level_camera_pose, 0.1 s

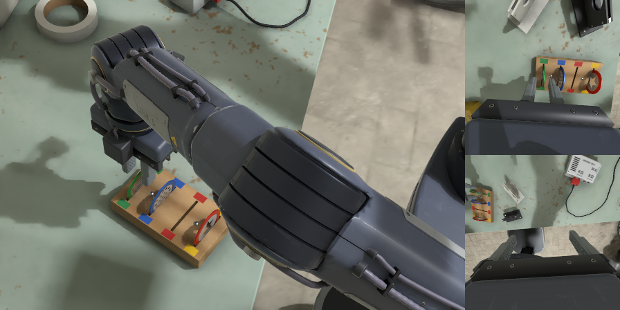R 109 600 752, 0 100 0, 26 0 96, 110. L -76 815 523, -1 100 0, 82 0 -58, 24. Camera 884, 6 83 56, 100 -7 0
R527650438500600500526500596110 L481704381499600500582500442024

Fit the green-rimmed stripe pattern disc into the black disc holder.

L481704381500600500582500443000
